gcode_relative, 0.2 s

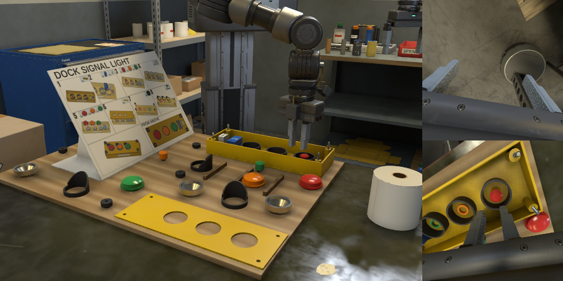R 548 27 80, 0 0 -100, 84 54 0, 25. L 321 464 283, 0 0 -100, 0 -100 0, 110. Base. Camera 1487 -401 458, -92 19 -34, 20 98 0

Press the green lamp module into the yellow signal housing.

T1 G91 G1 X3.7 Y-49.4 Z7.7 A0.0 B0.0 C0.0 S46.4
